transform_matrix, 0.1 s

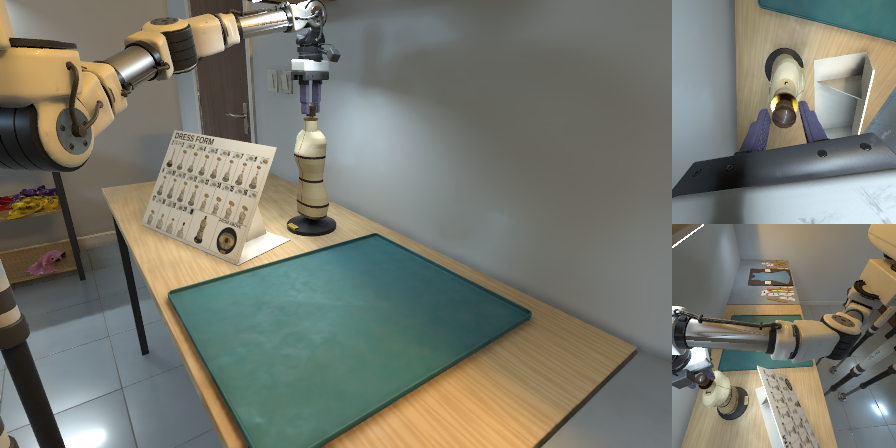R 834 275 344, 0 0 -100, -91 -41 0, 41. Base. Camera 265 -651 447, 54 76 -37, 82 -57 2
matrix: 0.410 -0.912 0.001 0.834 -0.912 -0.410 0.002 0.275 -0.002 -0.002 -1.000 0.344; gripper: 0.041
base: 0.000 0.000 0.000

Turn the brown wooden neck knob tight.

matrix: 0.452 -0.892 0.008 0.834 -0.892 -0.452 -0.002 0.275 0.006 -0.006 -1.000 0.344; gripper: 0.026
